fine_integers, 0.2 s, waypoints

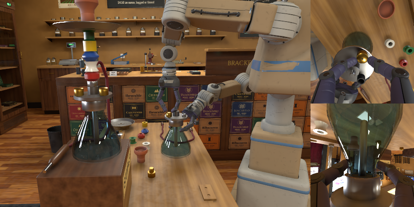R 402 139 120, 30 83 -47, -94 34 0, 49, tips 0 -32 145, 0 33 146. L 422 176 215, 0 0 -100, 100 9 0, 19, tips 0 18 146, 0 -17 147. Base. Camera -4 1048 462, 48 -85 -22, -87 -49 -1
40198,13903,12038,-12277,17551,7426,4864,0,-3230,14550,0,3294,14646,42164,17648,21476,21155,23195,-4,1880,0,1801,14620,0,-1739,14690,0,0,0

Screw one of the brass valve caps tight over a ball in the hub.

40184,13752,11700,-12322,17568,7431,3426,0,-866,13814,0,-213,13525,42170,17603,21336,15279,27432,-9,1921,0,1859,14574,0,-1726,14695,-13,10,2
